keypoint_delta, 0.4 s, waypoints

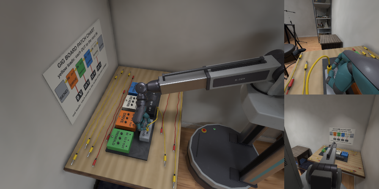R 15 797 492, 46 81 -38, -67 3 -74, 0, tips 18 38 103, 19 58 105, 7 33 70, -8 29 64, -17 31 57. Base. Camera 902, -1 72 69, 100 1 0

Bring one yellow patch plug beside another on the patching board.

R500510500503500503497500497t500513494i503485491m500500500r499500498l500500501
